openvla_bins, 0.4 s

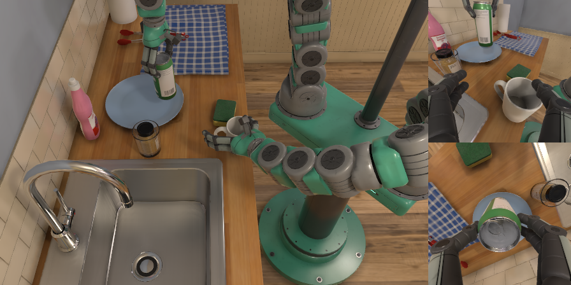R -156 -230 1118, 2 62 78, -48 69 -54, 57, tips 0 -38 145, 12 36 146, -12 35 147. L 36 -41 1059, -47 -38 80, 86 -41 32, 112, tips 0 65 145, 12 -64 147, -12 -63 147. Camera 1847, 0 -62 -78

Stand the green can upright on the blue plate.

68 111 168 128 128 128 85 128 128 128 128 128 128 128 128 128 49 128 123 128 128 128 227 128 128 128 128 128 128 128 128 128
